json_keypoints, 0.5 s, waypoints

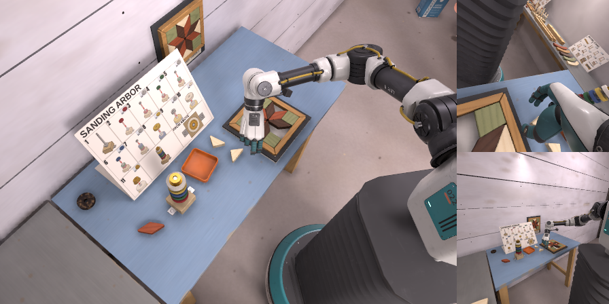R 335 -423 65, 0 -1 -100, 18 98 -1, 47, tips 15 16 124, 24 78 125, 6 78 125, -10 40 66, -21 39 59. Base. Camera 548 126 1051, -10 -47 -88, -99 17 3
{"arm": {"points": [334.5, -422.5, 185.2, 328.5, -456.2, 65.5, 340.8, -390.7, 65.0], "thumb": [15.3, 16.1, 124.1], "index": [23.8, 77.6, 125.2], "middle": [6.2, 77.9, 125.2], "ring": [-9.6, 40.2, 66.2], "little": [-20.9, 39.3, 59.2]}, "base": [0.0, 0.0, 0.000]}

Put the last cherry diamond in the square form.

{"arm": {"points": [370.1, -350.8, 185.0, 347.7, -375.3, 65.0, 394.4, -328.1, 65.0], "thumb": [15.4, 15.9, 124.1], "index": [23.7, 77.6, 125.2], "middle": [6.1, 77.9, 125.1], "ring": [-9.6, 40.2, 66.3], "little": [-21.5, 39.4, 58.7]}, "base": [0.2, 0.1, 0.000]}
